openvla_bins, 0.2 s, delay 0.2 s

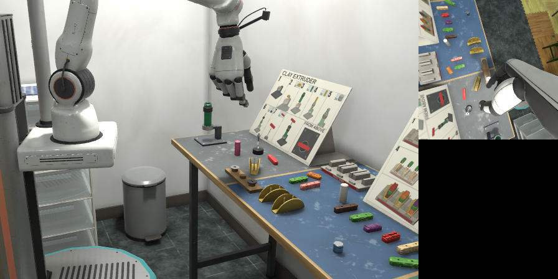R 120 -143 1361, 35 61 71, -28 80 -54, 26, tips 21 33 177, 22 100 178, 9 62 105, -14 57 93, -30 55 85. Base. Camera 549, 1 -95 -32

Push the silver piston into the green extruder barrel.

144 137 96 114 109 99 49 128 128 128 128 128 128 128 128 128 128 128 128 128 128 128 128 128 128
